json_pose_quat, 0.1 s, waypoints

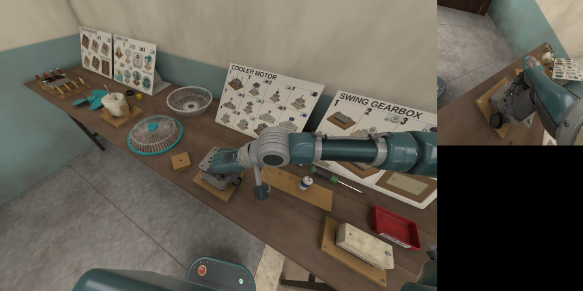R 372 52 112, 11 6 -99, -3 100 5, 4, tips 17 32 105, 19 58 106, 7 43 72, -10 41 64, -21 39 58. Base. Camera 129 13 564, 63 13 -76, 20 -98 0
{"arm": {"position": [0.372, 0.052, 0.112], "rotation": [0.056, -0.014, 0.998, 0.028], "gripper": 0.004, "thumb": [0.017, 0.032, 0.105], "index": [0.019, 0.058, 0.106], "middle": [0.007, 0.043, 0.072], "ring": [-0.010, 0.041, 0.064], "little": [-0.021, 0.039, 0.058]}, "base": [0.000, 0.000, 0.000]}

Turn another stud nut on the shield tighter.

{"arm": {"position": [0.371, 0.052, 0.111], "rotation": [0.056, -0.021, 0.998, 0.028], "gripper": 0.000, "thumb": [0.018, 0.043, 0.101], "index": [0.020, 0.048, 0.101], "middle": [0.007, 0.043, 0.068], "ring": [-0.010, 0.041, 0.060], "little": [-0.021, 0.040, 0.055]}}
